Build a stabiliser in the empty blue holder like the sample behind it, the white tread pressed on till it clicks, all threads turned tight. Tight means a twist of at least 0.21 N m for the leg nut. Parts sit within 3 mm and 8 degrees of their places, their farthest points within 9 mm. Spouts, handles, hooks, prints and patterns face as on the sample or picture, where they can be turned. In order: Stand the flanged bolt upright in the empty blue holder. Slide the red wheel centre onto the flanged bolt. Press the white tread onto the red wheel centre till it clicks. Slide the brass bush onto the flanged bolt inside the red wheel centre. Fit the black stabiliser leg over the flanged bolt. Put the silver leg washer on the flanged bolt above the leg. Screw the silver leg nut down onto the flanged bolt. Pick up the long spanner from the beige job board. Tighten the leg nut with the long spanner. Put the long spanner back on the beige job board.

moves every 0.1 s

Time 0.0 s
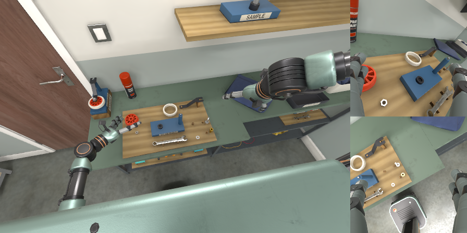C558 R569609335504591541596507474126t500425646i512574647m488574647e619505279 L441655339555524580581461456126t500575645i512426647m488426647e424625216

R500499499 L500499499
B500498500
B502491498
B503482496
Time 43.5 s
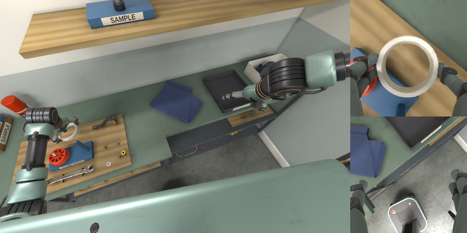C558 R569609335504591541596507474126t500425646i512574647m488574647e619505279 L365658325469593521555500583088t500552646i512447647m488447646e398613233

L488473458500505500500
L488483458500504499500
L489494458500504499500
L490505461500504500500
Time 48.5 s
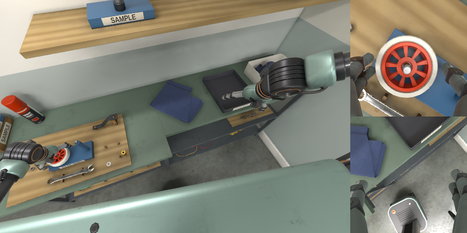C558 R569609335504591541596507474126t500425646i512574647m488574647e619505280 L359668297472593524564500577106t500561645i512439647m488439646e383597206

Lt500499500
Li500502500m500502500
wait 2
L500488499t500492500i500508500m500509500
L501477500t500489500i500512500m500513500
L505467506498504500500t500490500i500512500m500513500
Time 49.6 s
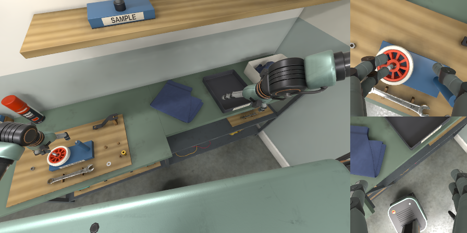C558 R569609335504591541596507474126t500425646i512574647m488574647e619505280 L366651307475595521580508559068t500547645i512461646m488463646e383600216

L544491537488531501500t500492500i500505500m500505500
L550497531489533501500t500490500i500504500m500504500
L555501524489534500500t500496500i500504500m500504500
L556504513490534499500t500485498i500514498m500514498
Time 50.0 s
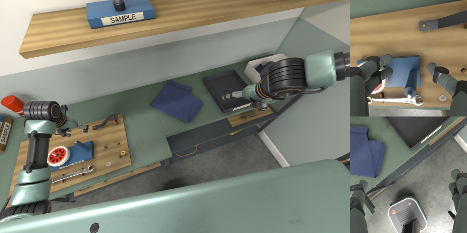C558 R569609335504591541596507474126t500425646i512574647m488574647e619505279 L387650321484598514598514514053t500537645i512468647m488468646e405616237

L559507505490535499500t500498500i500501500m500501500
L558510495491535499500t500486497i500507498m500508498
L556512487492534497500t500503501i500494501m500494501
L552513478493534496500t500503501
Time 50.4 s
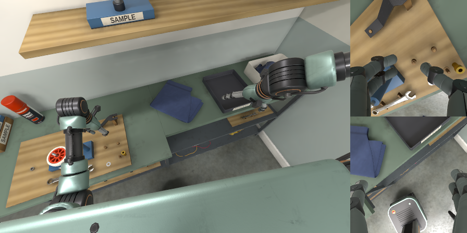C558 R569609335504591541596507474126t500425646i512574647m488574647e619505279 L412654320492599507592510462036t500527644i512474645m488474645e428623242

L549514471494534496500
L542514468495529496500
L536513467496524497500
L526512473497515498500
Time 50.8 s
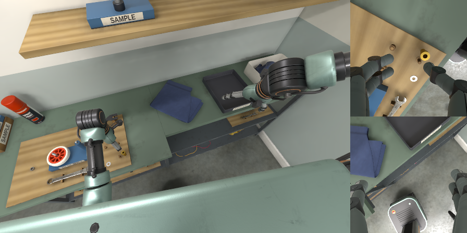C558 R569609335504591541596507474126t500425646i512574647m488574647e619505279 L429659310499600502570502429047t500532646i512469647m488468647e447626233

L516510482499506499500
L506506491
L501503496
hold
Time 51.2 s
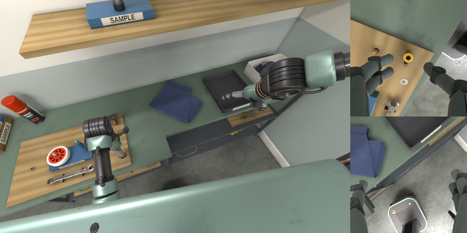C558 R569609335504591541596507474126t500425646i512574647m488574647e619505280 L435663303500600501563501422047t500533646i512469647m488468647e453626228

hold
hold
hold
L500505499t500495500i500505500m500505500
L500513498
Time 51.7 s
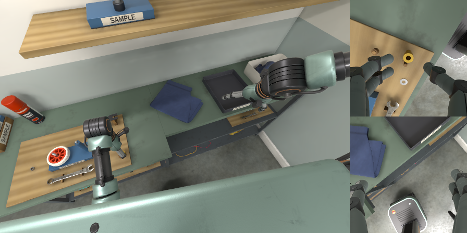C558 R569609335504591541596507474126t500425646i512574647m488574647e619505279 L435664303500600500563500423045t500532646i512469647m488469647e453626228

L499518497t500495500i500505500m500505500
L499518498t500499500i500501500m500501500
L499515499500501500500t500491498i500507499m500507499
L500511499t500498500i500502500m500503500
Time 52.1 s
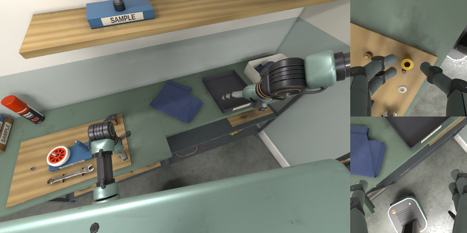C558 R569609335504591541596507474126t500425646i512574647m488574647e619505279 L436671303500600500563500423037t500527646i512474647m488473647e452626226

L500505499t500492498i500506499m500506499
Lt500502500i500499500m500499500
Lt500502500
Lt500504501
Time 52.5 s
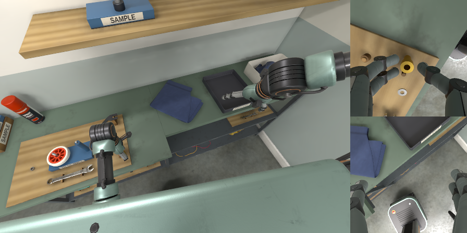C558 R569609335504591541596507474126t500425646i512574647m488574647e619505279 L436673303500600500563500422030t500523644i512477646m488477646e452626226

Lt500498501i500503500m500503500
hold
Lt500496500i500504500m500504500
Lt500495500i500504500m500504500
